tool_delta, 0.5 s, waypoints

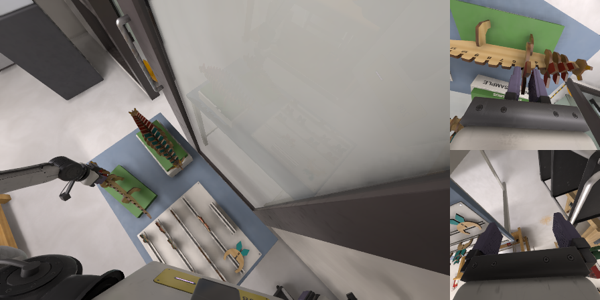R 317 736 -322, -14 95 -28, 60 -14 -79, 94. L -576 737 154, 1 100 1, -82 0 58, 18. Camera 921, 0 93 37, 100 0 0

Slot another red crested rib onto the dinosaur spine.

R500500500 L494459425500501511500
